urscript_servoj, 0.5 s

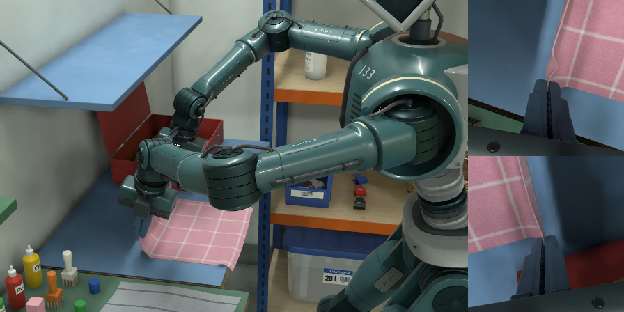R joints 96 22 -120 80 -93 56 -30, 570 -124 64, 25 0 -97, 97 1 25, 2. L joints 82 32 -99 83 -103 61 -36, 568 129 66, 26 -15 -96, -97 -1 -26, 2. Torso joints 382. Base. Camera 151 1265 799, 17 -89 -42, -98 -19 0
servoj([1.6685, 0.3917, -2.0930, 1.3990, -1.6252, 0.9771, -0.5217]) # right
rq_move(251) # right
servoj([1.4388, 0.5618, -1.7296, 1.4549, -1.7903, 1.0562, -0.6229]) # left
rq_move(251) # left
set_torso([0.382])
set_base([0.000, 0.000, 0.0000])

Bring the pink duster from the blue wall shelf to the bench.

servoj([1.7228, 0.4760, -2.1922, 1.7536, -2.0769, 0.9169, -0.0431]) # right
rq_move(255) # right
servoj([1.4195, 0.6772, -1.8024, 1.8027, -2.2377, 1.0182, -0.2349]) # left
rq_move(255) # left
